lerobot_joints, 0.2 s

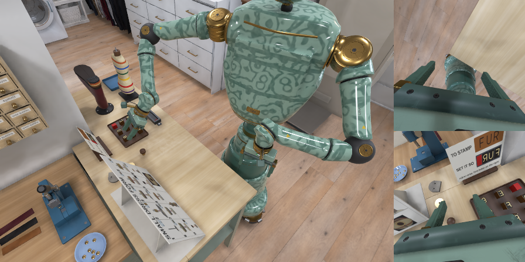R joints 66 73 -111 99 25 -52 -57, 436 -504 935, 57 -33 -75, -50 -87 0, 63. L joints 45 31 -75 116 85 -118 118, 328 101 960, 6 0 -100, 2 -100 0, 110. Torso joints 477. Base. Camera 874 151 1722, -58 -35 -74, -51 86 0
{"right_j1.pos": 66.1, "right_j2.pos": 72.6, "right_j3.pos": -111.4, "right_j4.pos": 99.1, "right_j5.pos": 24.6, "right_j6.pos": -51.9, "right_j7.pos": -57.0, "right_grip.pos": 57, "left_j1.pos": 45.1, "left_j2.pos": 30.9, "left_j3.pos": -75.3, "left_j4.pos": 116.3, "left_j5.pos": 85.3, "left_j6.pos": -117.7, "left_j7.pos": 118.4, "left_grip.pos": 100, "t1.pos": 476.9, "forward.pos": 0.0, "left.pos": 0.0, "turn_left.pos": 0.0}

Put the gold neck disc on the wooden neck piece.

{"right_j1.pos": 65.0, "right_j2.pos": 64.8, "right_j3.pos": -111.5, "right_j4.pos": 91.8, "right_j5.pos": 22.3, "right_j6.pos": -46.0, "right_j7.pos": -60.5, "right_grip.pos": 57, "left_j1.pos": 45.1, "left_j2.pos": 30.9, "left_j3.pos": -75.3, "left_j4.pos": 116.3, "left_j5.pos": 85.4, "left_j6.pos": -117.7, "left_j7.pos": 118.3, "left_grip.pos": 100, "t1.pos": 476.8, "forward.pos": 0.0, "left.pos": 0.0, "turn_left.pos": 0.0}
